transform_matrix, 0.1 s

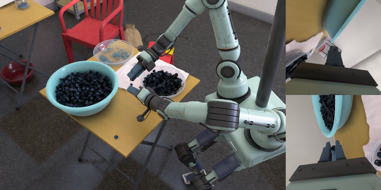R 344 -308 145, 83 28 -48, -42 -23 -88, 17. L 367 -247 123, 40 -89 -21, 48 0 88, 1. Camera 588 573 975, -22 -65 -72, -95 32 0
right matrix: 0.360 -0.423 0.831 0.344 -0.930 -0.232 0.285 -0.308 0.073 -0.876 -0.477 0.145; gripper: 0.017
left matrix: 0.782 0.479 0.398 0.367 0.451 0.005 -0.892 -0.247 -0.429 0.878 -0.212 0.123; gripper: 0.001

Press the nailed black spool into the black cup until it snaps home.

right gripper: 0.000
left matrix: 0.782 0.479 0.398 0.363 0.452 0.005 -0.892 -0.259 -0.429 0.878 -0.213 0.129; gripper: 0.000
